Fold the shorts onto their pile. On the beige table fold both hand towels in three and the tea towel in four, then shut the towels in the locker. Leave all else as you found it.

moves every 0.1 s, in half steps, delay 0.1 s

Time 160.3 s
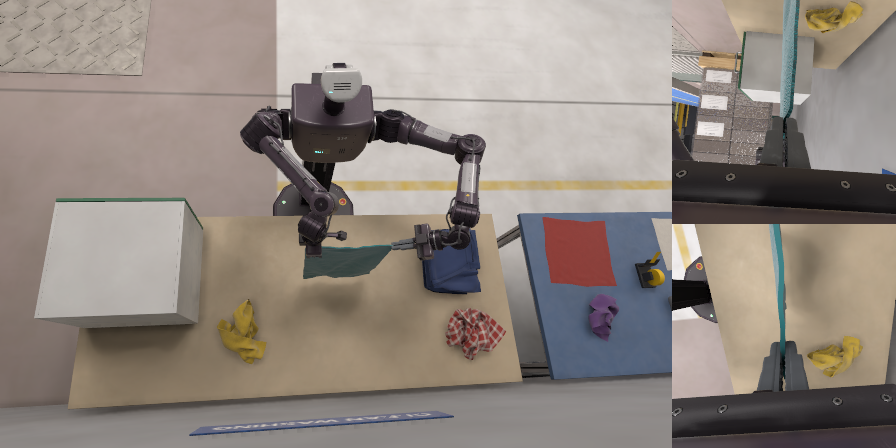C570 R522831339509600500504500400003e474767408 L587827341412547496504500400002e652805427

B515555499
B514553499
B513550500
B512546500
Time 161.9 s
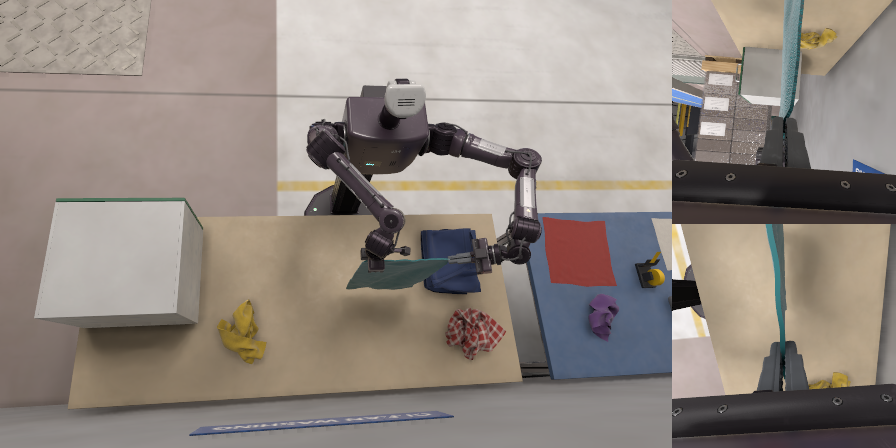C570 R567831329509600500504500400003e522767398 L632827331412547497504500400002e701805416

hold
hold
hold
hold
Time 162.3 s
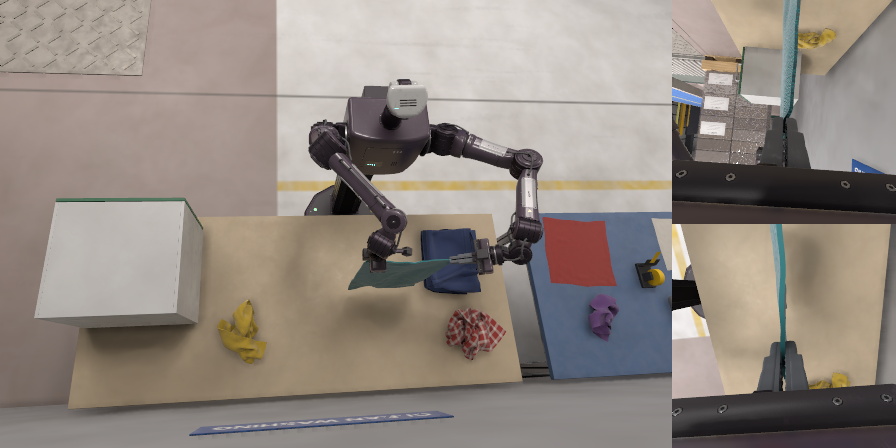C570 R568831329509600500504500400003e522767398 L633827331412547497504500400002e701805416

hold
R480502482 L478502482
R458504462 L458504462
R450508457 L448508457
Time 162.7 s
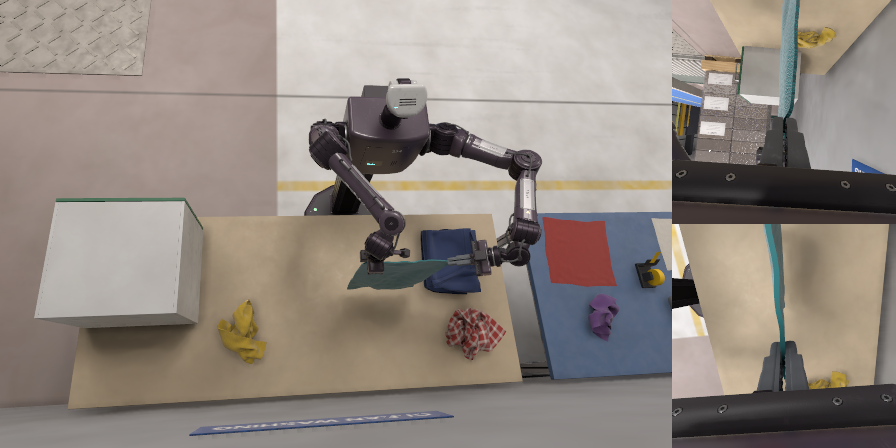C570 R565831326509600500504500400003e523767397 L630827329412547497504500400002e700805414

R452512462 L450510463
R459512474 L460512476
R469514487 L467514487
R475514494 L475516494
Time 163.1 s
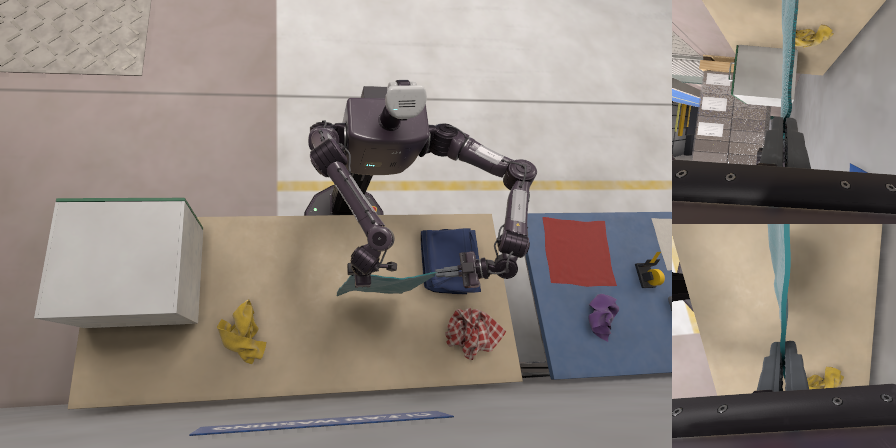C570 R556834317509600501504500400003e524770394 L620831320412547497503500400002e694805406

R480518498 L480520498
R484524502 L484526503
R487530509 L487528509
R490538519 L492536517
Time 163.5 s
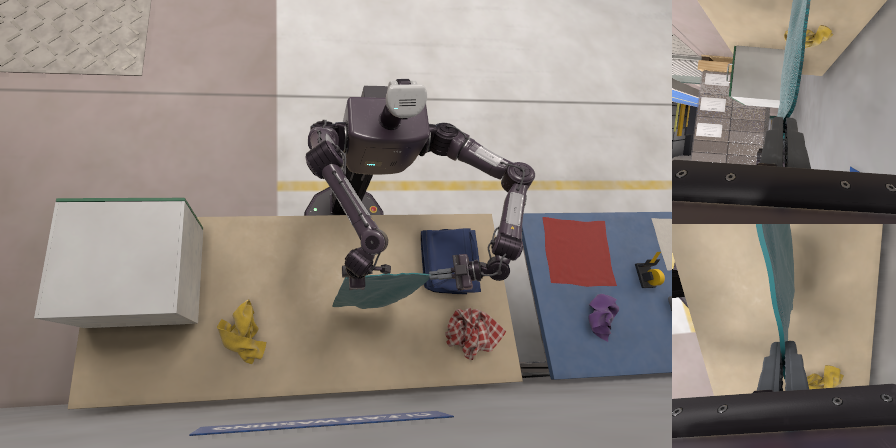C570 R552839317509600500504500400003e521771393 L617836319412547497504500400002e693808403

R494546527 L494544527
R499548532 L497548532
R499548536 L499548536
R498548540 L500548540500500498500
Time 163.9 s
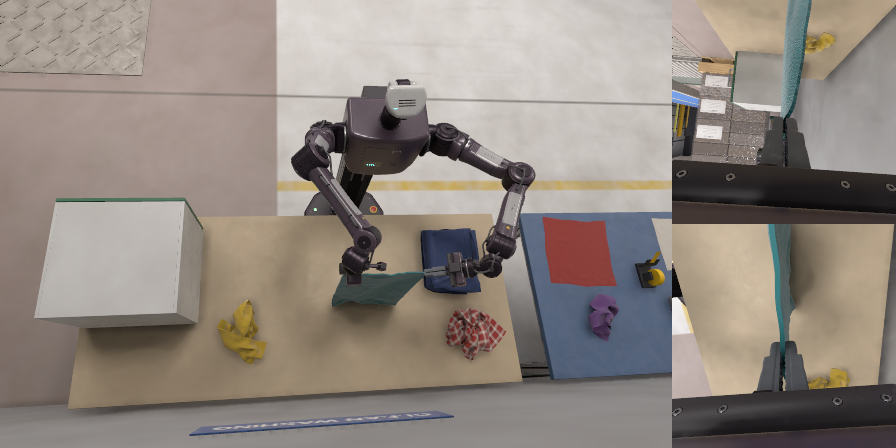C570 R552849322509600500504500400003e511774392 L616846325412547497504500400002e697813407

R496548545500498498500 L498550544
R497550549 L497550549500500498500
R495552553 L495550553
R495550557e457530496 L495550557500500498500
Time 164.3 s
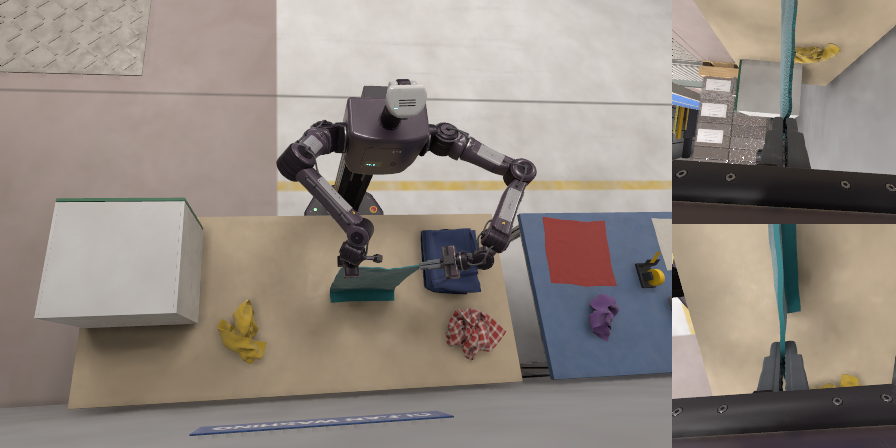C570 R551861331509600500505500400003e500777392 L616857334412548496504500400002e702818413

R495550559e460530498 L497550558
R496552561e466524501 L498552560
R498552562 L496552563
R498552562 L496550561500500498500
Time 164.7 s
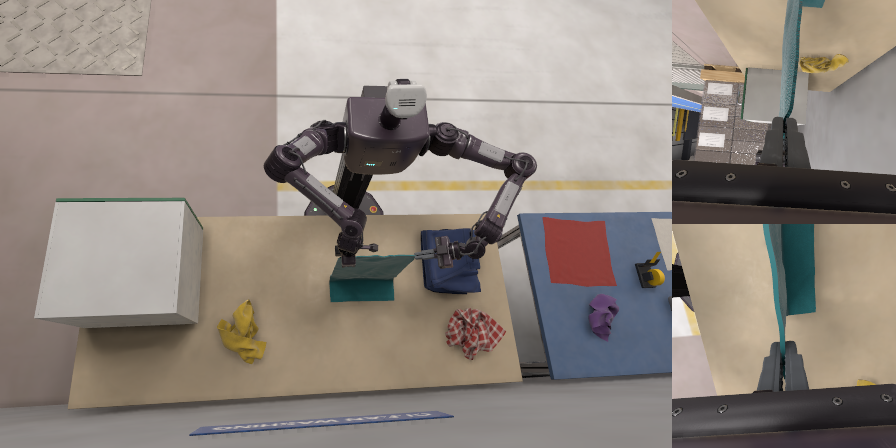C570 R551872344509600500505499400003e490783393 L615869346413549496505500400002e707823422

R496552561 L498552560
R495550559 L497552558500502498500
R497550558 L495552559500502498500
R497550555e490516497 L495550557
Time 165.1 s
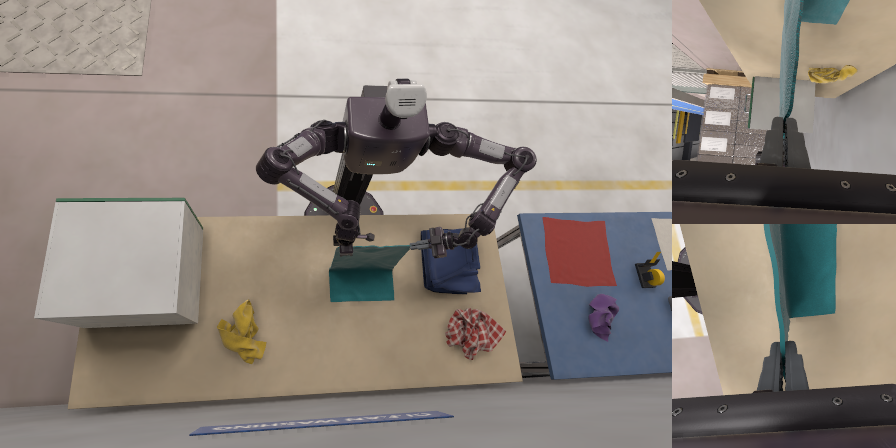C570 R550884357509600500505500400003e484788394 L615880359413550496504500400002e709826430

R495552555e491518495 L497550555500500496500
R497550555e485536489 L499550554
R497550555e483544488 L497550555502500496500
R495550555 L497550555502500496500
